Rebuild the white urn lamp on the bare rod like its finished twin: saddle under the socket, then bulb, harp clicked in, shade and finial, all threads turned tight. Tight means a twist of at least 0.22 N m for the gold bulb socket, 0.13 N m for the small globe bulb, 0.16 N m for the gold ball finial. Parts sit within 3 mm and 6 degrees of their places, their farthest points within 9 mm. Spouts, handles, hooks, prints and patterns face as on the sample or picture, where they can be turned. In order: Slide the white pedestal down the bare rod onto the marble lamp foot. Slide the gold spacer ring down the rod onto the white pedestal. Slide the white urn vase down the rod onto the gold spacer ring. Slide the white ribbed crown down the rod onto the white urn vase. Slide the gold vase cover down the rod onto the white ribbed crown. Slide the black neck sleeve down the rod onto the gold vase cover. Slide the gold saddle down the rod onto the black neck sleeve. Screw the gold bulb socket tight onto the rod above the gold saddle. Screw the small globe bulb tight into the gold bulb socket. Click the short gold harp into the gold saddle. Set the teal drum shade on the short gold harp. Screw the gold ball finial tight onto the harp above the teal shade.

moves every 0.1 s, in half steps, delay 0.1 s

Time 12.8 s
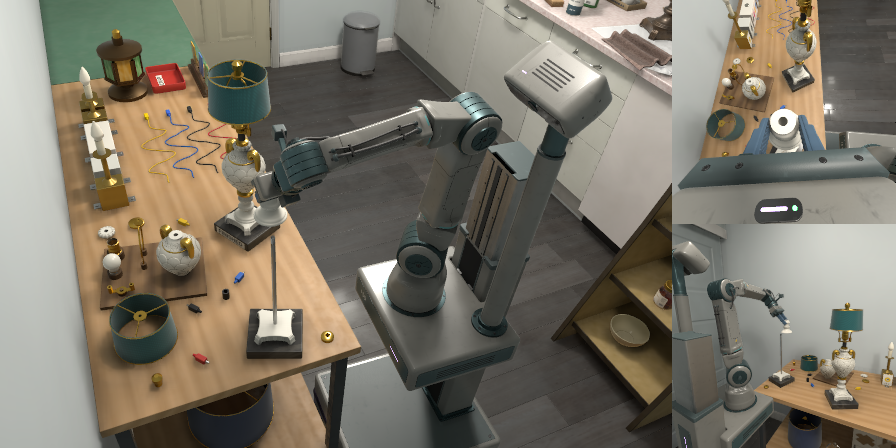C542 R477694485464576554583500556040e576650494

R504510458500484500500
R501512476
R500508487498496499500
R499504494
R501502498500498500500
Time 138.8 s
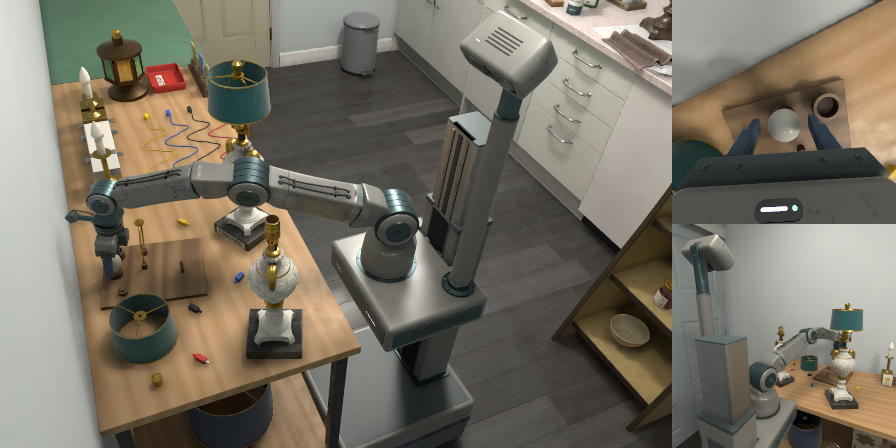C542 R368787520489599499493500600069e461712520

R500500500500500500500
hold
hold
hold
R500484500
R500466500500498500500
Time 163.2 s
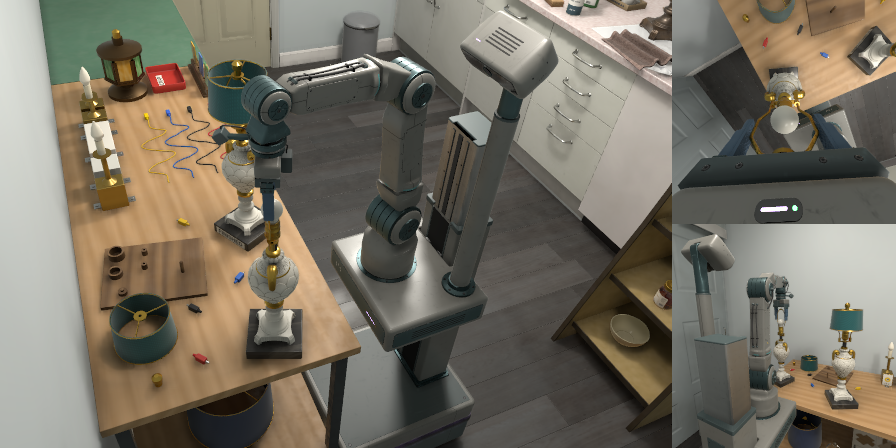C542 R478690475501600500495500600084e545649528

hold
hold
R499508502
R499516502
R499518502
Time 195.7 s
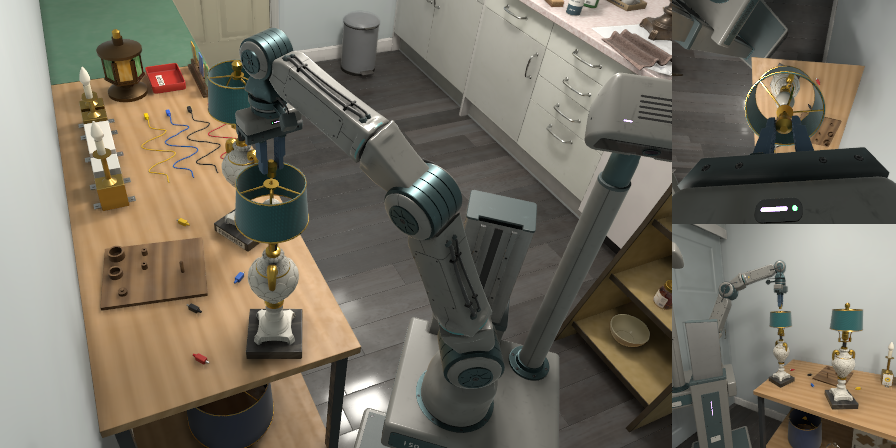C542 R478668475501600500416501446023e542644426

R497514500
R499516502
R499514502
R500514500
R500512500502508501500
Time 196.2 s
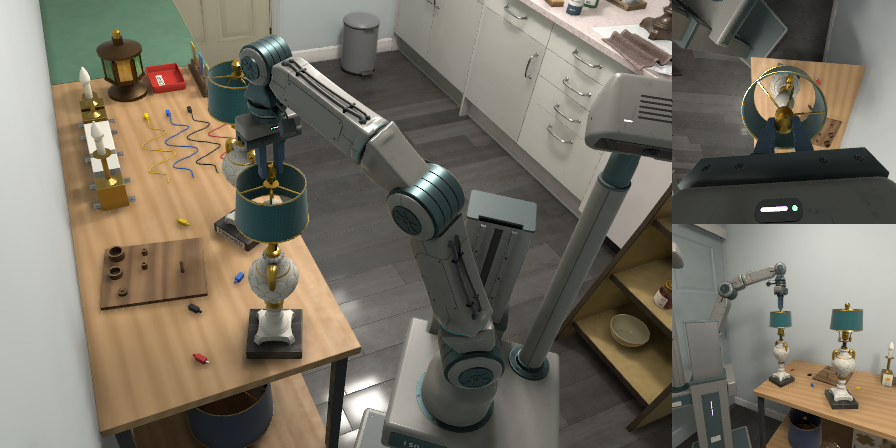C542 R478672475501600500416501446023e543643426

R500508500502546501500
R500502500500588500500e490502487
R497502500500610500500
R498502499500616500500
R500502500500616500500
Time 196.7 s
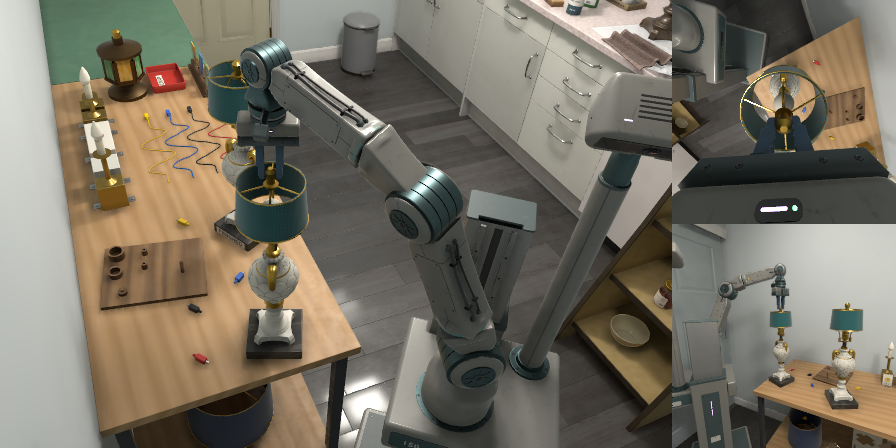C542 R478673475501600500400501506023e542643424

R500502500500616500500e485508483
R498502499500616500500
R498502499500614500500
R498502499500614500500
R498502499500616500500e477512480
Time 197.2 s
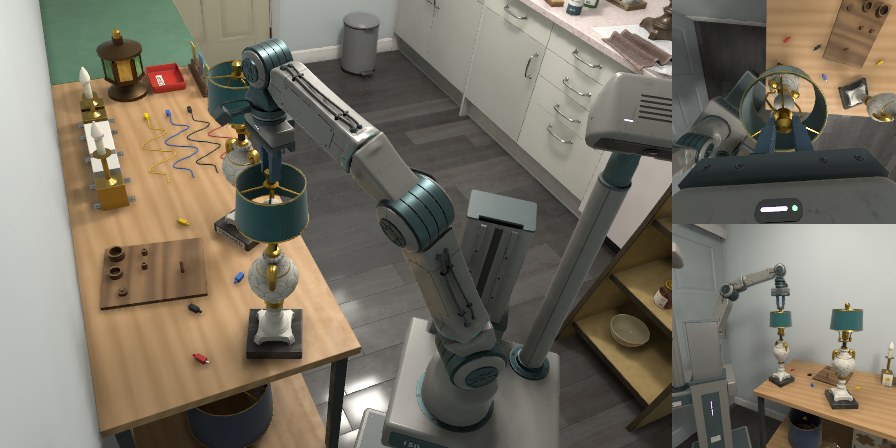C542 R478673475501600499464501593023e538645420

R498502499500616500500
R498502499500614500500
R500502500500614500500e475514481
R500502500500616500500
R498502499500616500500
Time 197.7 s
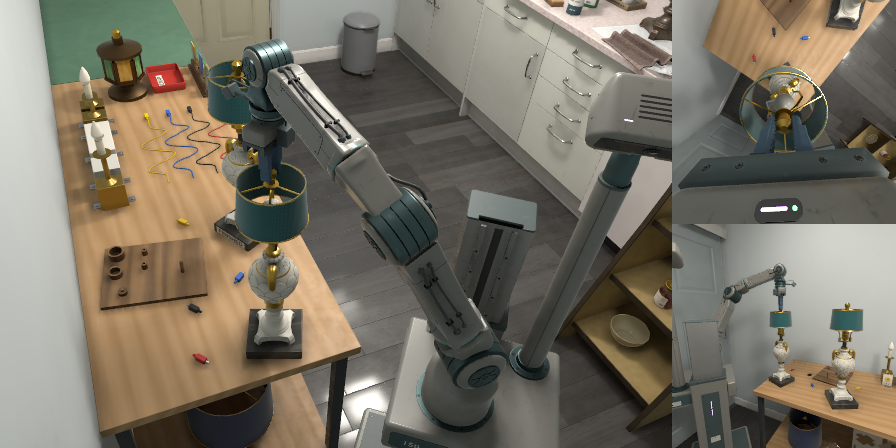C542 R478673475500600499563501578023e531649415

R500502500500616500500e483512489
R500502500500614500500e496504495
R500502500502614501500e498502496
R500502500500616500500e496502495
R499502502500616500500e498500499
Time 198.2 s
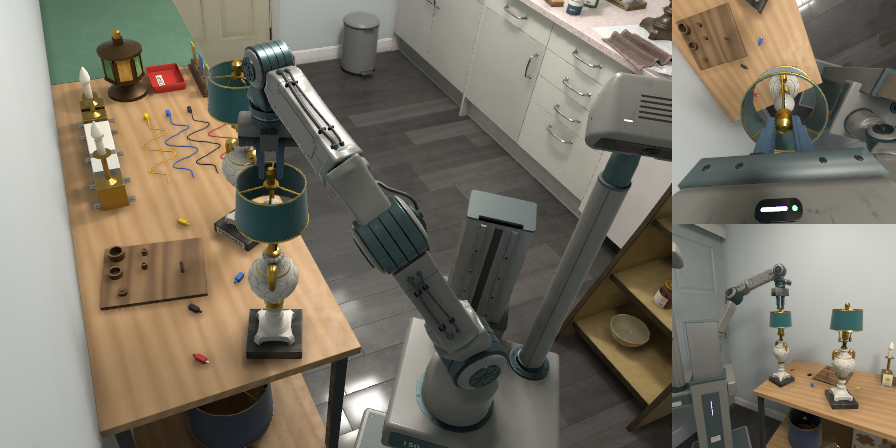C542 R478673475500600500599500485023e528651413

R499502502500616500500e503498500
R502502501502616501500e501500498
R500502500502614501500e500502497
R499502502500610500500e501500498
R499502502500592500500
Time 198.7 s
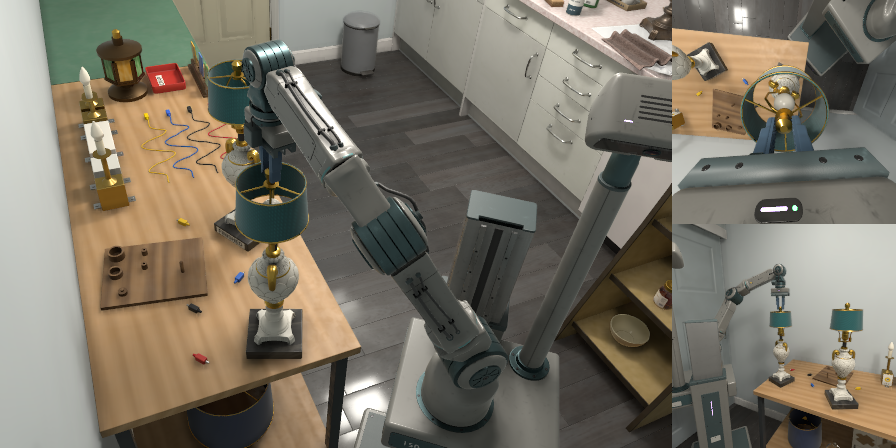C542 R478673475500600500547500412023e528651413

R500502500502566501500e500500497
R500502500502536501500
hold
hold
hold
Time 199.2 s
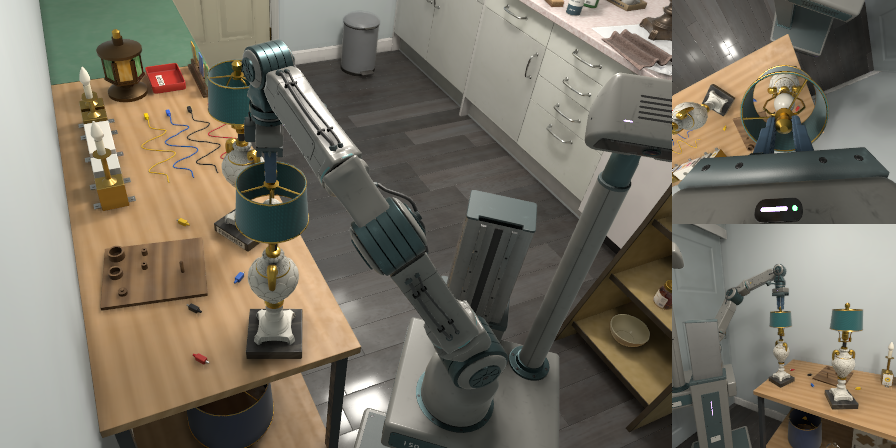C542 R478673475500600500507500400023e528651413

R499502502500498500511
hold
hold
R501498498
R501498498500492500500
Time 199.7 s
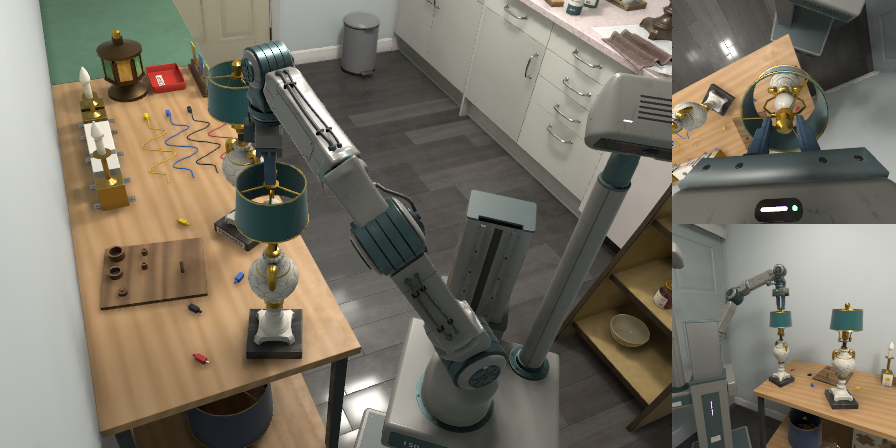C542 R478673475500600500508500400034e528651413

R500500500500454500500
R500500500500414500500
R500498500500394500500
R500498500498388499500
R500500500500388500500
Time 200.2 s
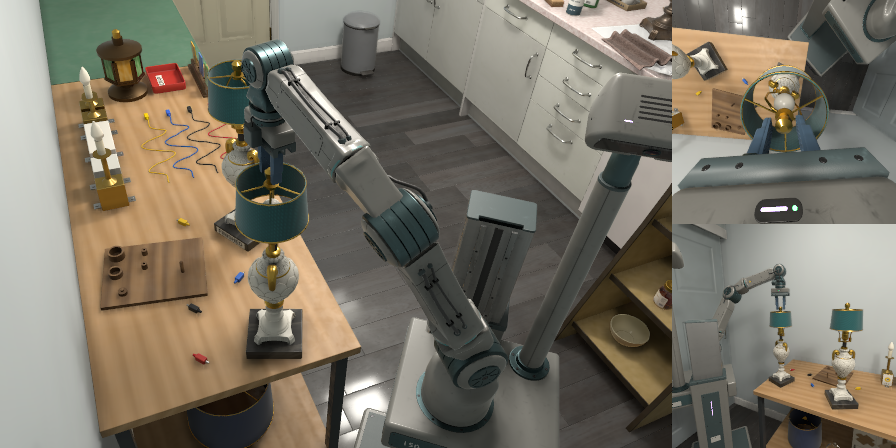C542 R478673475500600500564500423034e533648415

R500500500500388500500
R501498498500388500500
R500500500500388500500
R500500500500388500500
R503500500500388500500
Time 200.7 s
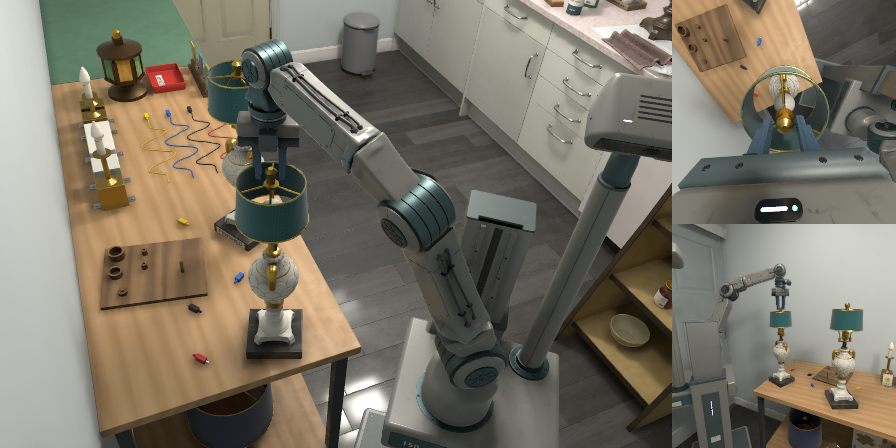C542 R478673475500600500597500524034e540644421

R500500500500388500500
R500500500500388500500
R500500500500388500500
R502500501500388500500
R500500503500388500500
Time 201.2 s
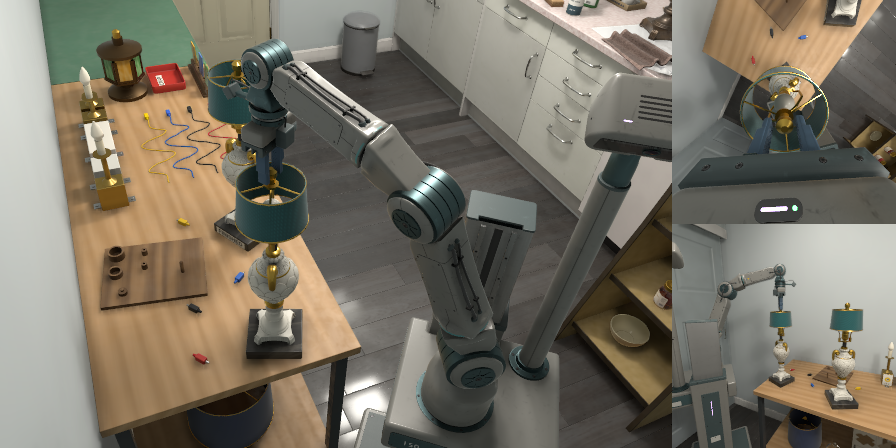C542 R478673475500600499540500592034e543643424

R499500502500388500500
R498500499500388500500
R500498500500388500500
R502498501500388500500
R500500500500388500500
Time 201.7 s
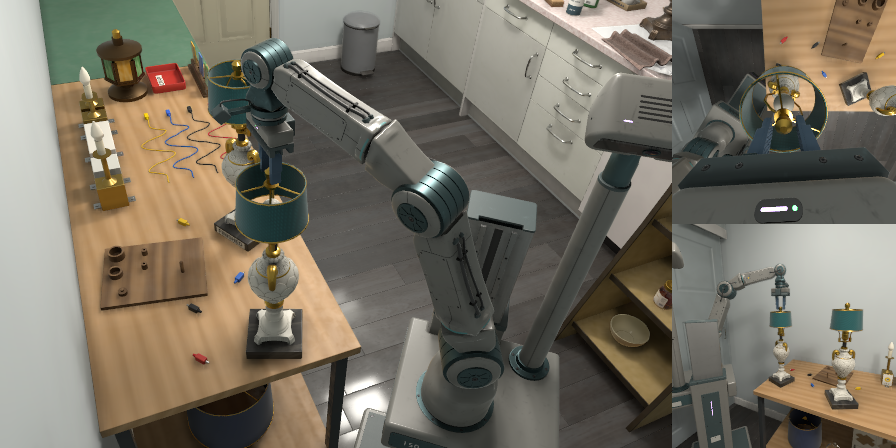C542 R478673475501600499443501582034e545643427

R500500500500388500500
R500500500500390500500
R500500500500408500500
R500500500500430500500
R500500500502456501500
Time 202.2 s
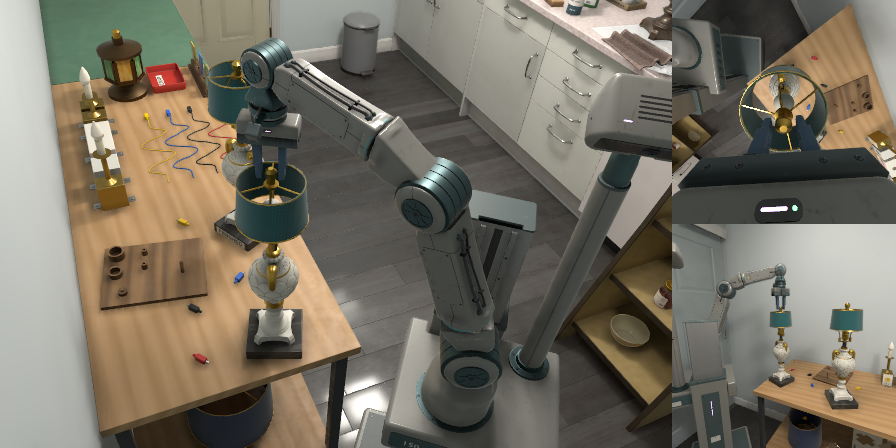C542 R478673475501600499400501505034e546642429

R500500500500476500467
hold
R500500500500498500500
hold
R498500499
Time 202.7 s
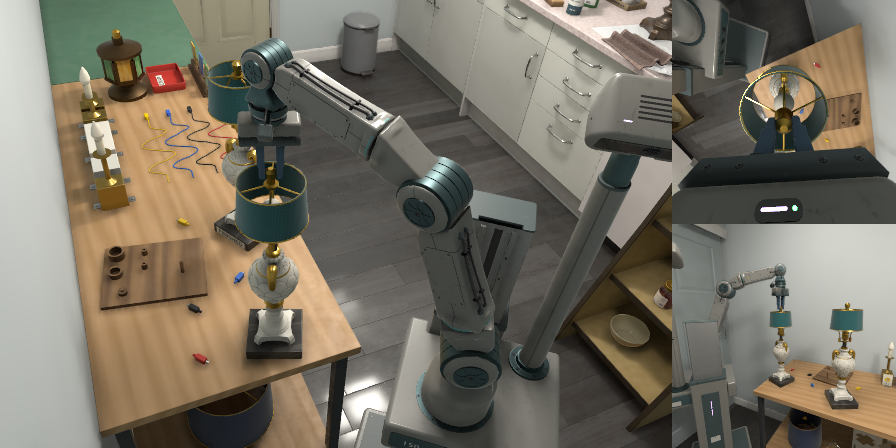C542 R478673475501600500401501488023e547642429

hold
hold
R500500500500546500500
R500500500500592500500
R498500499500612500500
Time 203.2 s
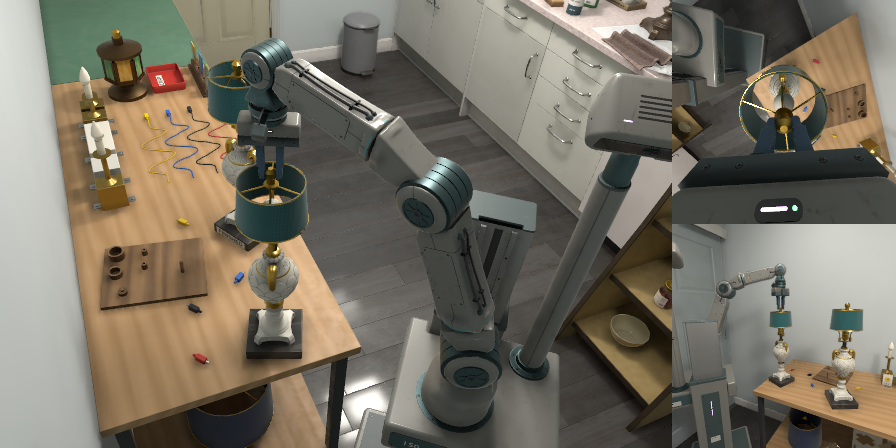C542 R478673475501600500401501510022e546642429

R498500499500614500500
R498500499500614500500
R500500500502614501500
R498500499502614501500e492500484
R498500499500614500500
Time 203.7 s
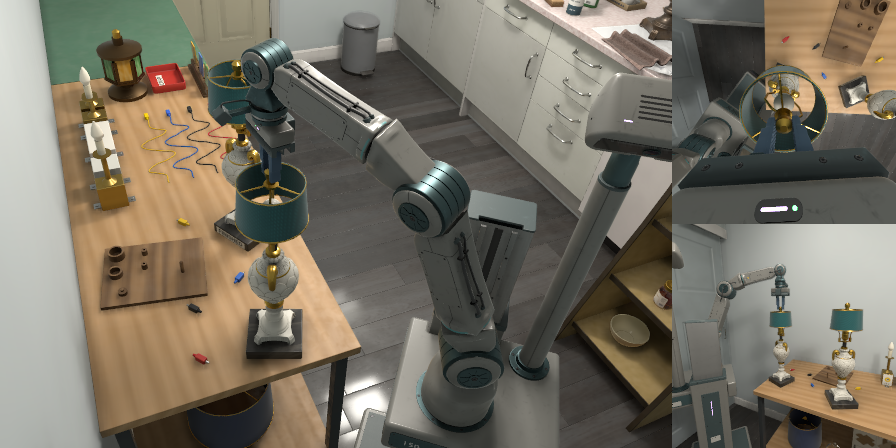C542 R478673475501600500457501590022e545643427

R498500499500614500500
R500500500502614501500
R498500499502614501500
R498500499500614500500
R498500499500614500500
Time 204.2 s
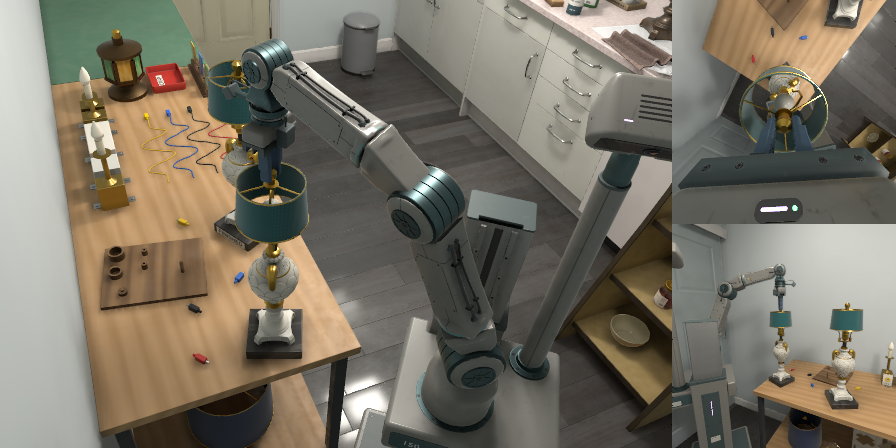C542 R478673475500600499556500583022e543643424

R498500499500614500500
R500500500500614500500
R500500500500614500500
R500500500500614500500e477510480
R498500499500614500500
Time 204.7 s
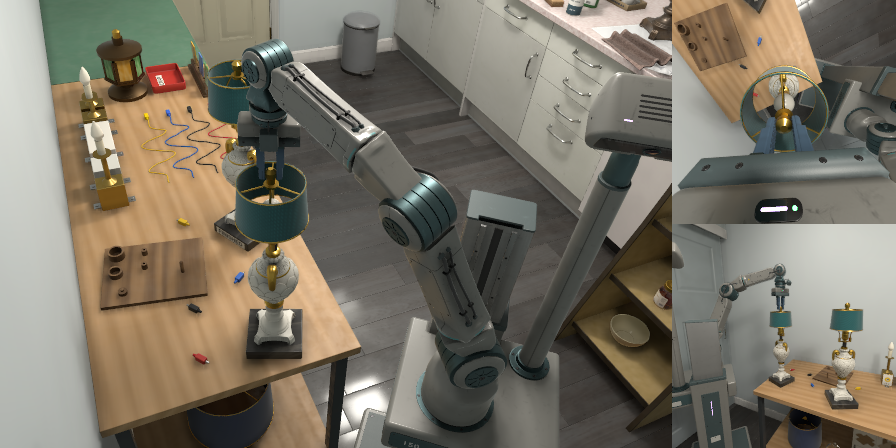C542 R478673475500600499600500495022e539644420

R500500500501616498500
R500500500500614500500
R500500500500614500500
R500500500501610498500
R500500500500590500500
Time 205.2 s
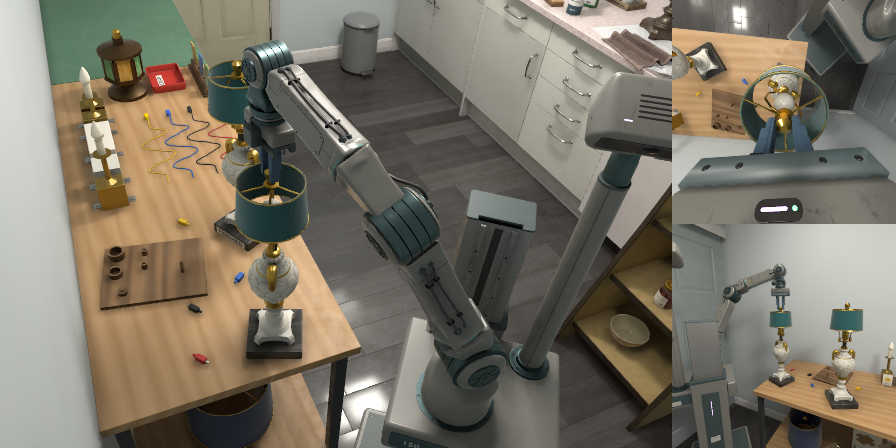C542 R478673475500600500546500411022e533648416

R500500500500566500500
R500500500500536500500
hold
hold
R500500500500500500511
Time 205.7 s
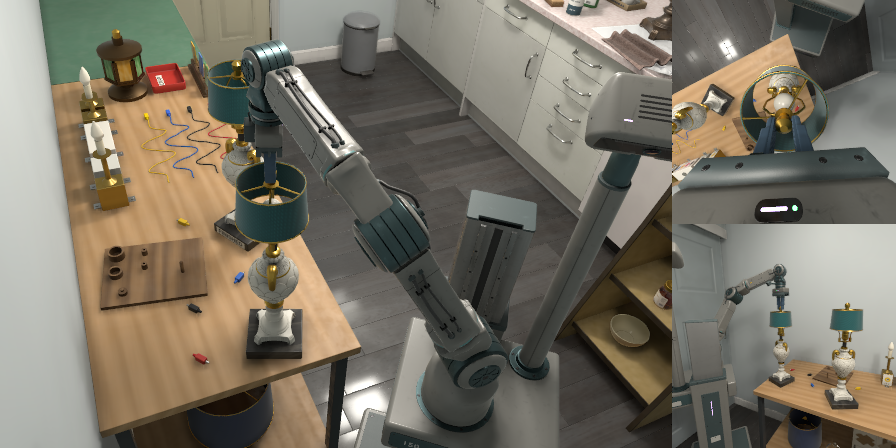C542 R478673475500600500508500400022e529650414

hold
R500500500500492500500
R500500500500454500500e506496505
R500500500500414500500
R500500500500392500500
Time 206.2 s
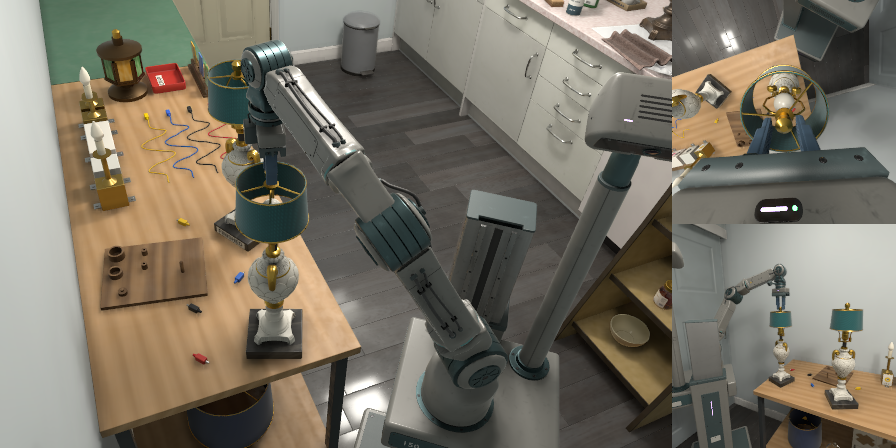C542 R478673475500600500529500404033e530649414

R503498500500388500500
R502498501500388500500
R500500500500388500500
R500500500500388500500
R501500498500388500500
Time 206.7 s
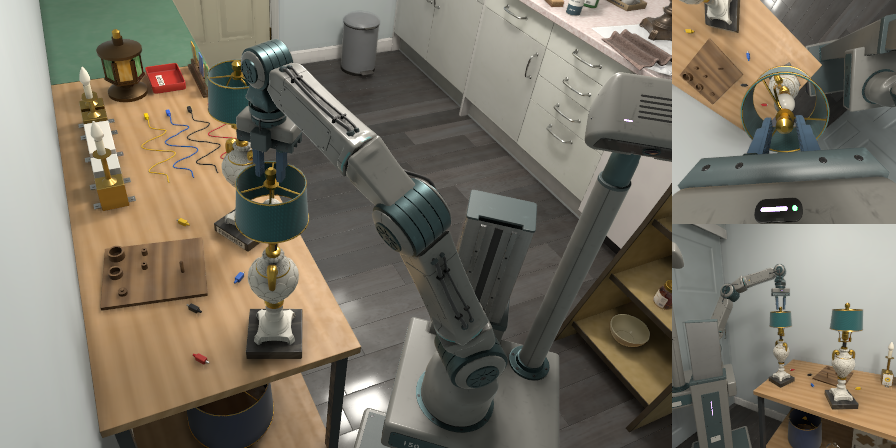C542 R478673475500600500599500484033e538645420

R500500500500388500500
R500500500500388500500
R500498500500388500500
R501498498500388500500
R500500500500388500500
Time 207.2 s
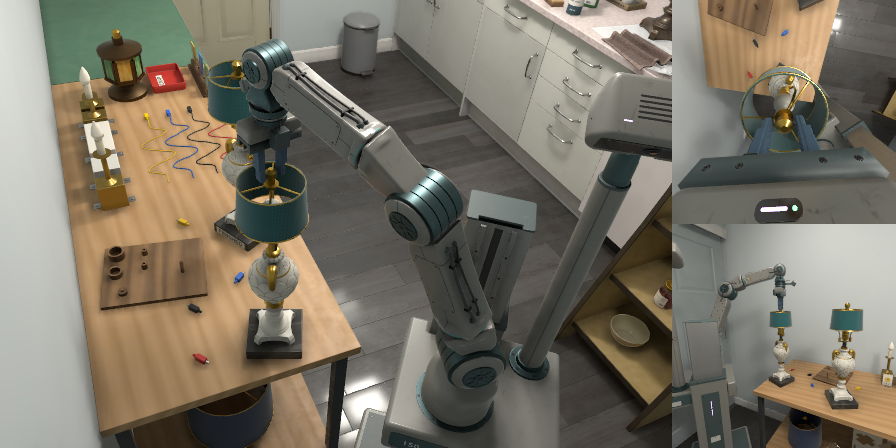C542 R478673475500600500566500575033e542643423

R500500500500388500500
R500500500500388500500
R500500500500388500500
R500500500500388500500
R500500500500388500500
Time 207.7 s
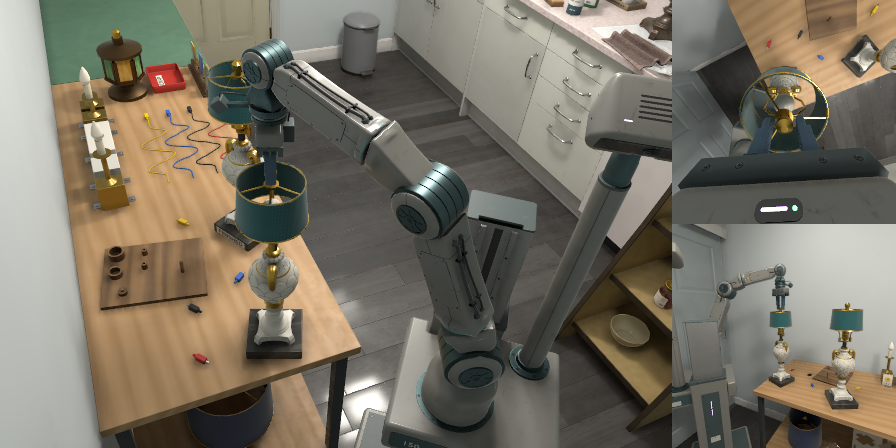C542 R478673475500600499480501598033e544643426

R500500500500388500500
R500500500500388500500
R500500500500386500500
R500498500500390500500
R500498500502408501500
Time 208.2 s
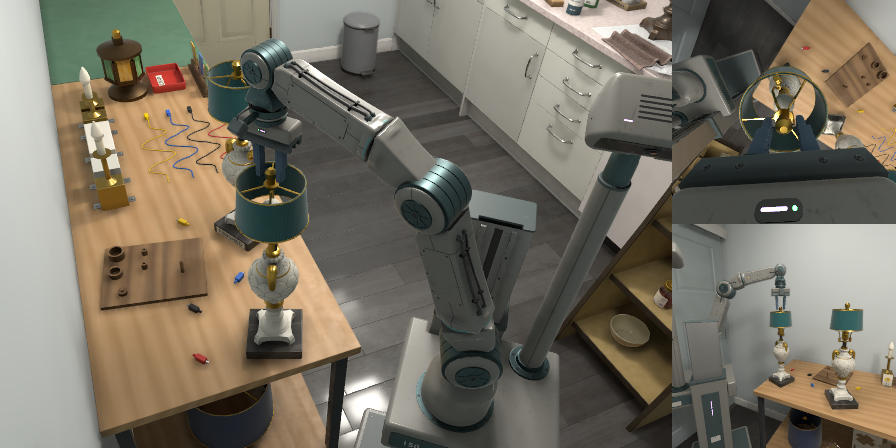C542 R478673475501600499406501535033e546642428

R500500503502432501500
R502500501500458500500
R500500500500476500467
R498500499500490500500
hold
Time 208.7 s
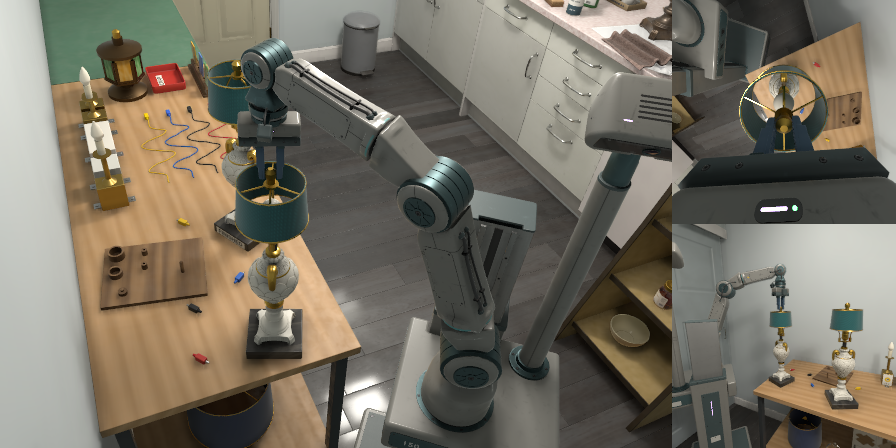C542 R478673475500600500401500489023e547642429

hold
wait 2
R500500500500546500500
R500500500500592500500
R498500499500612500500
R498500499500614500500
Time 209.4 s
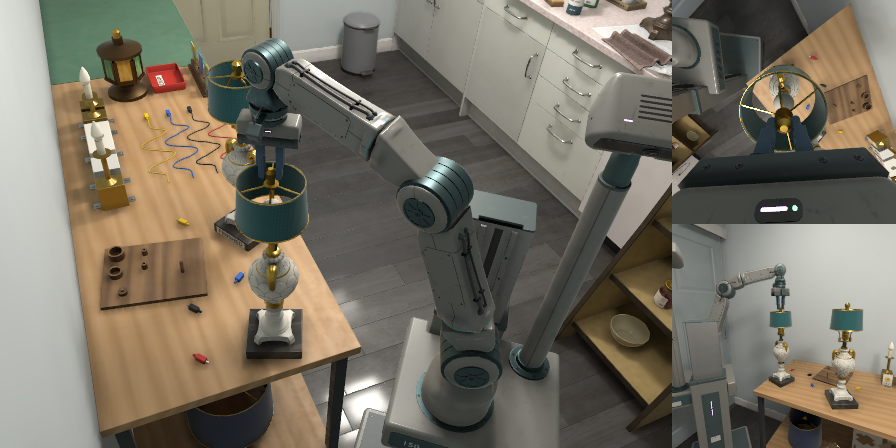C542 R478673475500600500402500520023e547642428

R498500499500614500500
R498500499500614500500
R498500499500614500500
R498500499500614500500e489504484
R498500499500614500500
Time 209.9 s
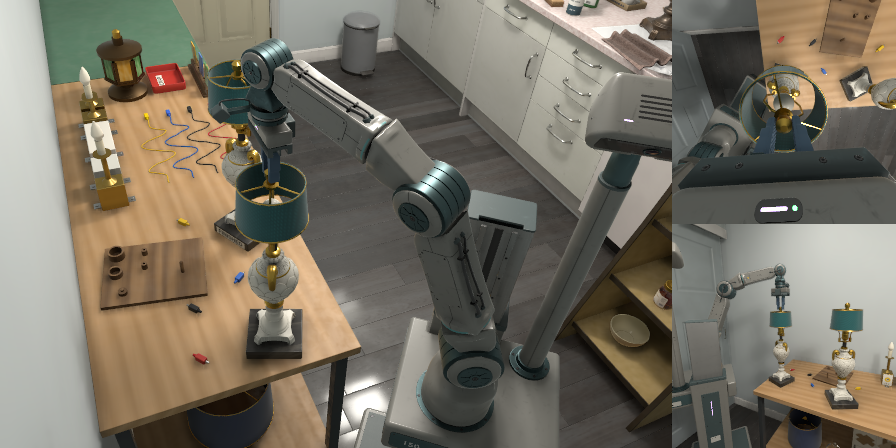C542 R478673475501600500467500594023e545643426

R498500499500614500500
R498500499499614502500
R498500499502614501500
R498500499502614501500
R500500500499614502500
